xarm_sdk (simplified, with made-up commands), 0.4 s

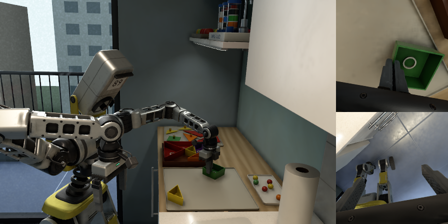R 312 -255 235, 0 0 -100, 0 -100 0, 110. L 444 389 41, 3 5 -100, 39 92 6, 2. Base. Camera 736 -854 697, -37 89 -27, 92 39 2
right.set_servo_cartesian([312.0, -254.5, 234.5, -180.0, 0.0, 0.0])
right.set_gripper_position(850)
left.set_servo_cartesian([444.5, 388.9, 40.6, 176.7, 0.3, 157.3])
left.set_gripper_position(16)
base.move(0.0, 0.0, 0.0)

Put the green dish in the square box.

left.set_servo_cartesian([444.4, 389.1, 65.6, 176.7, 0.3, 157.3])
left.set_gripper_position(0)
